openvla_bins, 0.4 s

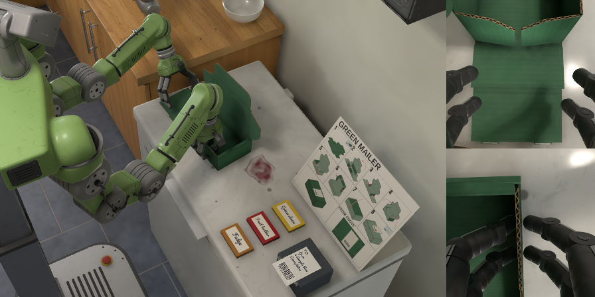R -51 7 1999, -2 62 79, -81 45 -38, 4, tips 19 -9 147, 18 11 147, -18 10 147, -18 -11 147. L -139 -178 2128, 31 87 40, -81 46 -37, 96, tips 18 61 147, 18 -51 147, -18 -51 147, -18 54 146. Base. Camera 1623, 2 -62 -79

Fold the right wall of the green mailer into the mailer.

129 132 126 128 129 129 0 128 134 125 128 120 124 128 119 124 128 136 124 128 127 127 130 135 132 129 128 118 128 128 140 128 128 140 128 128 116 128 128 128 128
